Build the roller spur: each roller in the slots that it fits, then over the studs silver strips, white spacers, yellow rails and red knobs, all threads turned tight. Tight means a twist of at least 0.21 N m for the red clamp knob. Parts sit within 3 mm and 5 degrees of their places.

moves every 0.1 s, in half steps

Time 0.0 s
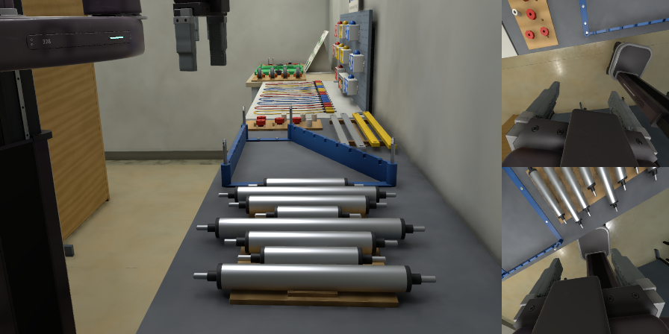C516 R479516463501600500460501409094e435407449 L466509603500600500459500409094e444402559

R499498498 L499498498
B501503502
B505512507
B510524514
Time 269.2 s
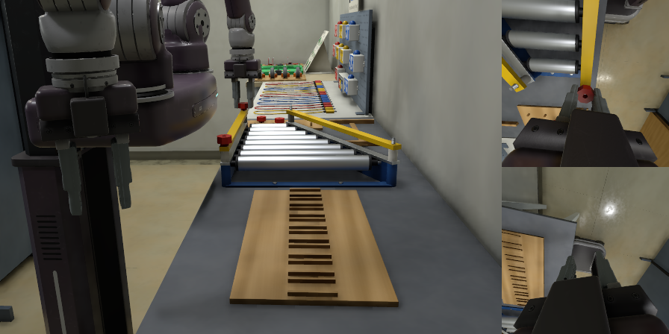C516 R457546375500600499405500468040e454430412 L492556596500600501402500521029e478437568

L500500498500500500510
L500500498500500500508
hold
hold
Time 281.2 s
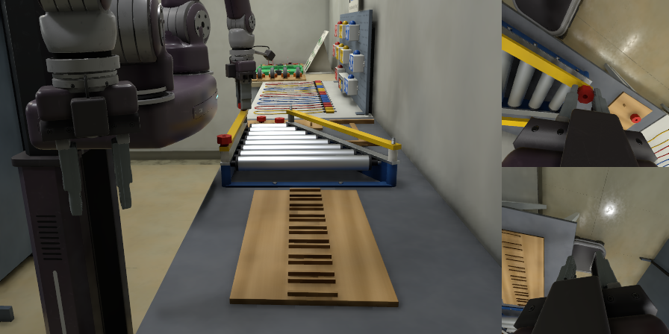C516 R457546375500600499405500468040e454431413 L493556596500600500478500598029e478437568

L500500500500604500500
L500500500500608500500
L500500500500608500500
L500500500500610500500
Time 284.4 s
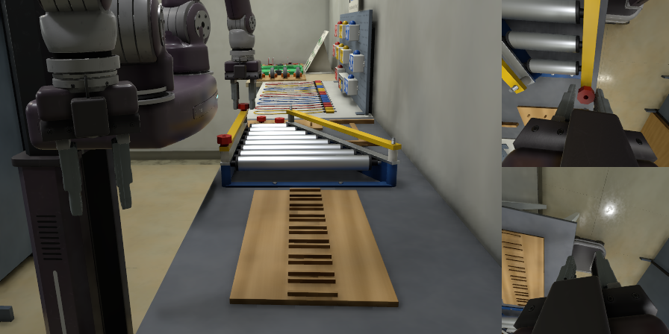C516 R457546375500600499405500468040e454431413 L493557596500600501402500519037e478437569

L500498500500446500500
L500498500500418500500
L500498500500400500500
L500500500500392500500
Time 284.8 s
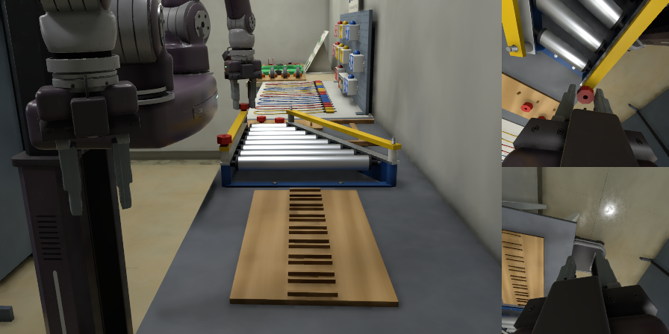C516 R457546375500600499405500468040e454431413 L493556596500600501410501457037e478437568

L500500500500390500500
L500500500500390500500
L500498500500390500500
L500498500500390500500
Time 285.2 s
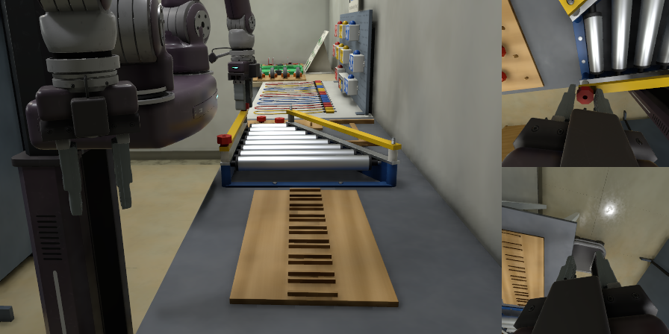C516 R457546375500600499405500468040e454431413 L493556596500600501470501405037e478437568

L500500500500388500500
L500500500500388500500
L500500500500390500500
L500498500500390500500
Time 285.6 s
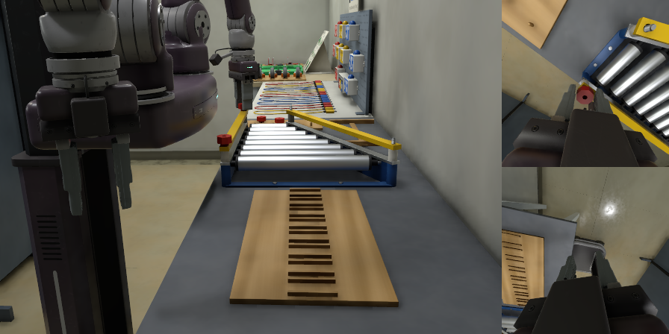C516 R457546375500600499405500468040e454431413 L492557596500600501541501409037e478437568

L500498500500390500500
L502500500500390500500
L502500500500390500500
L500500500500388498500
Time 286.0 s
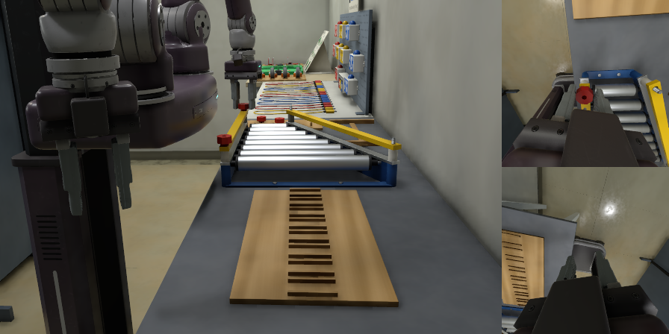C516 R457546375500600499405500468040e454431413 L493557596500600501598500479037e478437569

L500498500500388498500
L500498498500390500500
L500500500500390500500
L500500500500390500500
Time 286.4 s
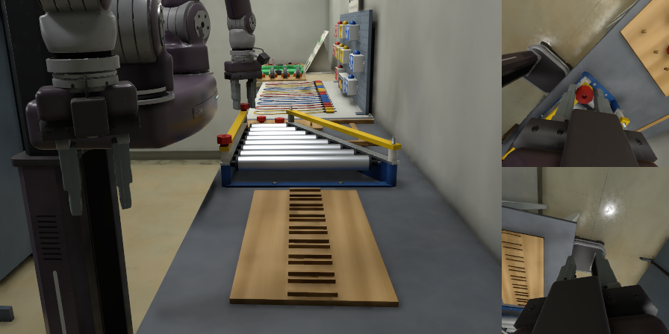C516 R457546375500600499405500468040e454431413 L493557596500600501582500558037e478437568

L500500500500390498500
L500498500500400498500
L500498500500414500500
L500498500500442500500
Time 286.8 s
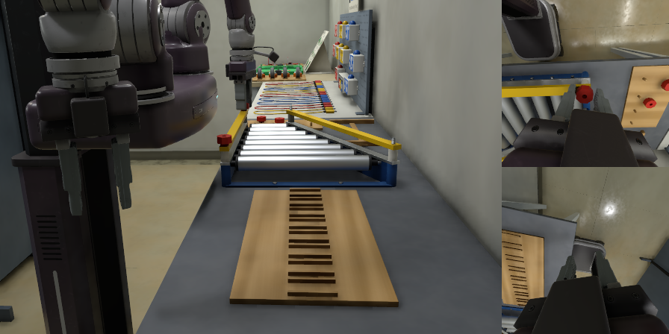C516 R457546375500600499405500468040e454431413 L493556596500600501526499597037e478437568

L500500498500476500500
hold
L500500500500500500500
L500500500500500500463
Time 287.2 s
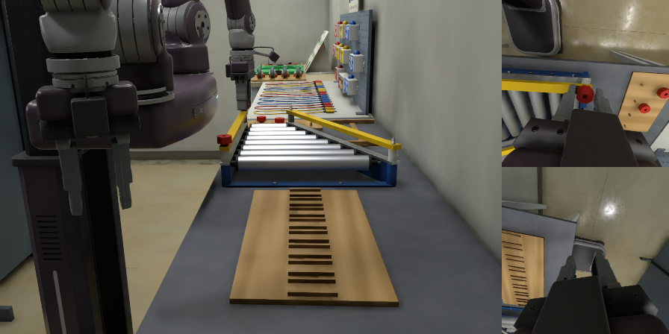C516 R457546375500600499405500468040e454431413 L493557596500600501520499598037e478437568

hold
L500498500
hold
hold
L500498500500522500500
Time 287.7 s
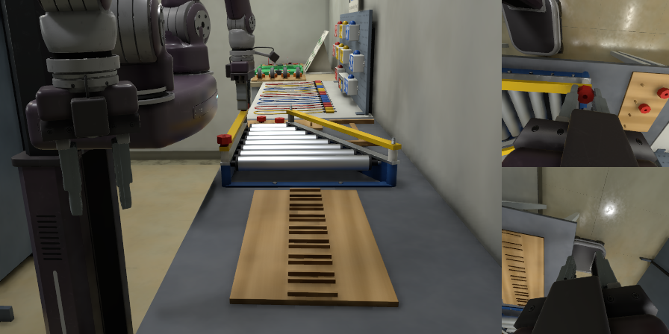C516 R457546375500600499405500468040e454431413 L493557596500600501520499598029e478437568

L500498500500554500500
L500498500500582500500
L500498500500600500500
L500498502500610500500
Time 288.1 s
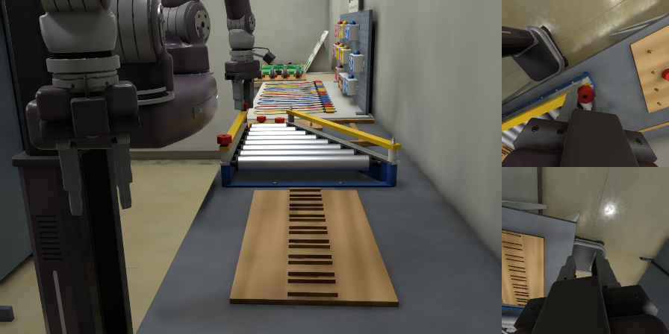C516 R457546375500600499405500468040e454431413 L492557596500600501576499565029e478437568

L501498502500612500500
L501498502500612500500
L501498502500612500500
L501498502500612500500
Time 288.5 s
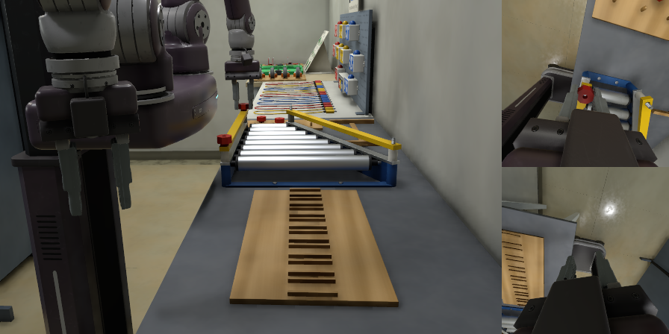C516 R457546375500600499405500468040e454431413 L492557596500600501599500487029e478437569

L501498502500610500500
L501498502500600500500
L501498502500586500500
L503498503500570500500
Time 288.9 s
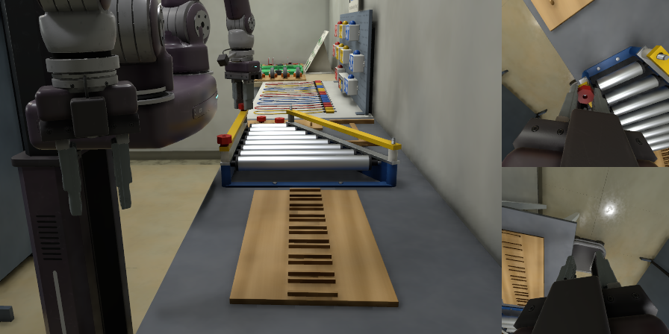C516 R457546375500600499405500468040e454431413 L492557596500600500567500426029e478437569

L504498501500558500500
L504498501500554500500
L504498501500552500500
L504498501500550500500
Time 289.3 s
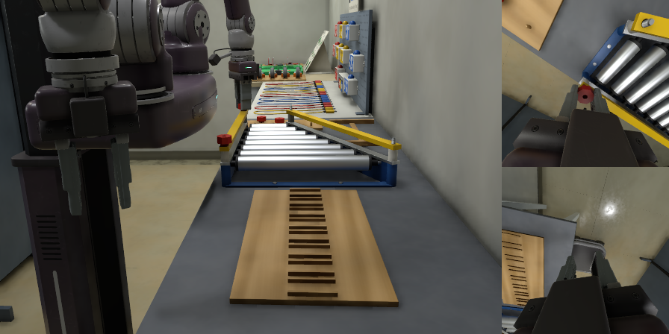C516 R457546375500600499405500468040e454431413 L492557596500600500532500405029e478437569

L504498501500550500500
L504498501500550500500
L504498501500550500500
L504498501500550500500
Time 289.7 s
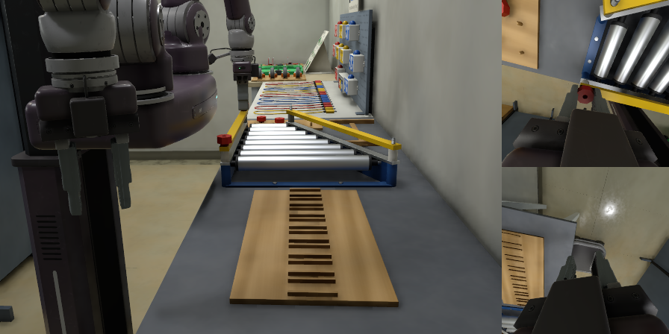C516 R457546375500600499405500468040e454431413 L492557596500600500496500400029e478437569

L504498501500550500500
L504498501500552500500
L504498501500552500500
L504498501502552500500
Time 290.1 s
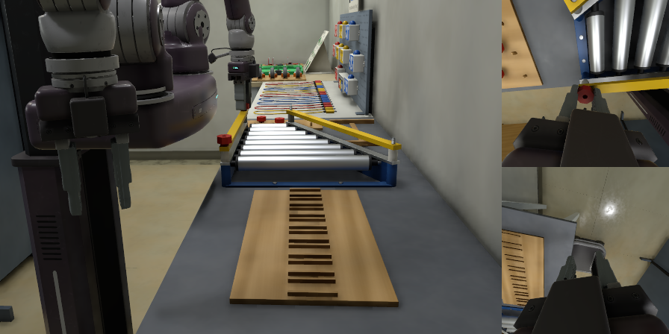C516 R457546375500600499405500468040e454431413 L492557596500600500459500409029e478437569

L504498501500552500500
L504498499500544498500
L504498499500532498500
L500500500500486500500
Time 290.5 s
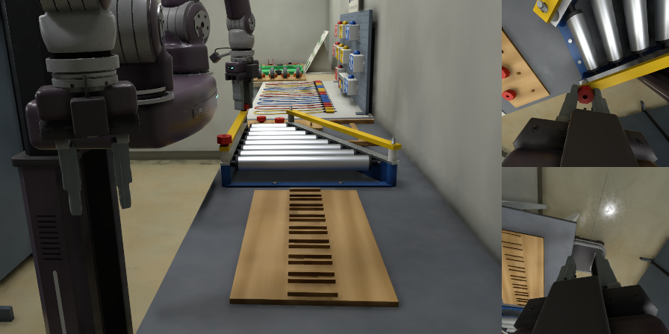C516 R457546375500600499405500468040e454431413 L492557596500600501438500421029e478437569

hold
hold
hold
hold
L502500500500498500510
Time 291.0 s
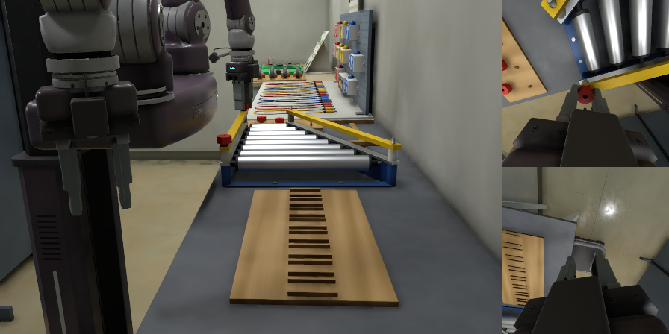C516 R457546375500600499405500468040e454431413 L492557596500600501446500416029e478437569

L502500500500498500509
hold
hold
L500490500
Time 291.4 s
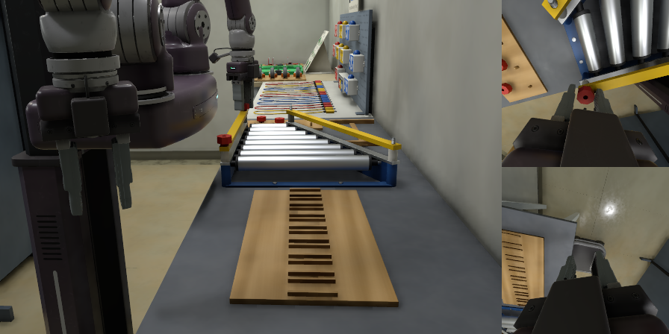C516 R457546375500600499405500468040e454431413 L492557596500600501446500416038e478437569

L501472502500498500500
L506462510500486500504
L514462524500466500500
L525470541500448500500
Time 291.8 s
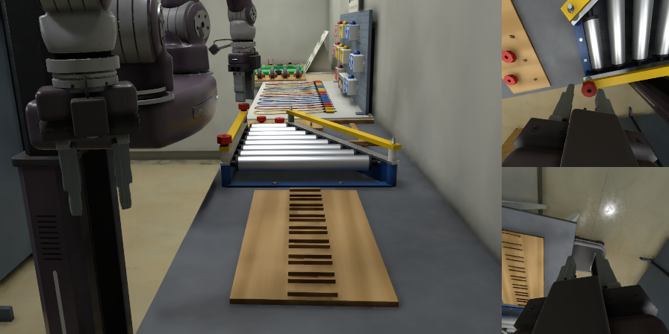C516 R457546375500600499405500468040e454431413 L494550599500600501457501410042e477434566

L532484554500436502500
L534496560500430502500
L536506563500430500500
L536514563500430498500
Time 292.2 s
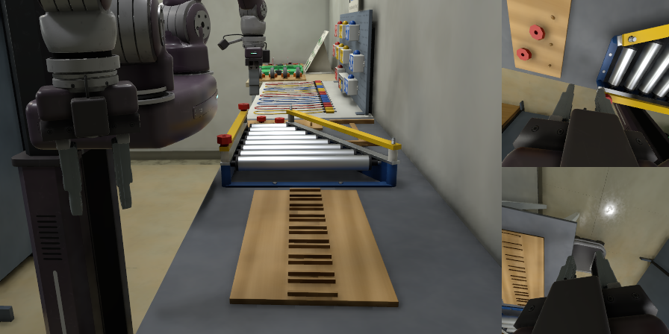C516 R457546375500600499405500468040e454431413 L501548611499600500506500400042e481438572

L536518563502430499500
L536522561502428500500
L534524560502428500500
L534526560502430499500
